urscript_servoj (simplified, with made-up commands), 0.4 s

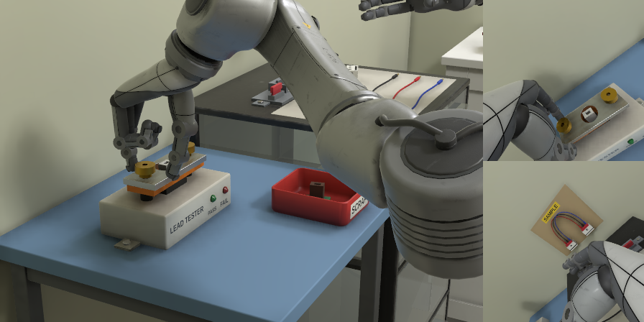R joints 11 43 9 130 61 -53 92, 611 -287 230, 34 93 -11, 92 -35 -14, 104, tips 9 -10 133, 25 112 135, 7 113 135, -11 113 131. L joints 59 42 -45 90 44 -77 44, 789 204 96, 1 0 -100, -99 10 -1, 22, tips 15 -29 134, 14 -87 136, 7 -47 79, -11 -44 71. Torso joints 639. Camera 342 1007 443, 36 -86 -35, -92 -38 -1
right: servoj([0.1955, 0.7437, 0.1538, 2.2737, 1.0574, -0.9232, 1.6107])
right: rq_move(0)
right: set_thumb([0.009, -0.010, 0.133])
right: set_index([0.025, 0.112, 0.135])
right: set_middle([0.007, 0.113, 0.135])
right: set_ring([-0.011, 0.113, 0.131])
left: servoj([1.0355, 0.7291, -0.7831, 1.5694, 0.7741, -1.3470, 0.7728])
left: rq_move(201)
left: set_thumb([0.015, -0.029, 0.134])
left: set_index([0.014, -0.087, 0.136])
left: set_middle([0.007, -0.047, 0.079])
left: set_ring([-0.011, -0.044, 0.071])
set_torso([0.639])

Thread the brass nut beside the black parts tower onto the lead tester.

right: servoj([0.1961, 0.7435, 0.1532, 2.2725, 1.0573, -0.9232, 1.6103])
left: servoj([1.0762, 0.6777, -0.7990, 1.4737, 0.7792, -1.3252, 0.7430])
left: rq_move(220)
left: set_thumb([0.014, -0.026, 0.134])
left: set_index([0.018, -0.065, 0.134])
